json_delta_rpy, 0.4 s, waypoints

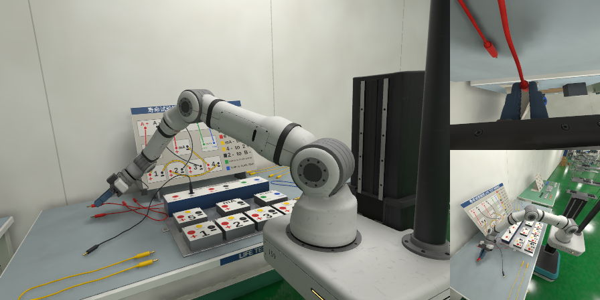R 561 -612 76, 82 -3 -57, 3 100 0, 11. Base. Camera 478 440 421, -38 -91 -19, -91 40 -7

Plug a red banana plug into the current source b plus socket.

{"arm": {"position": {"x": -27.3, "y": 8.5, "z": 101.8}, "rotation": {"roll": 0.3, "pitch": 7.4, "yaw": 14.2}, "grip": 0.00}, "base": {"forward": -0.1, "left": 0.0, "turn_left": 0.0}}
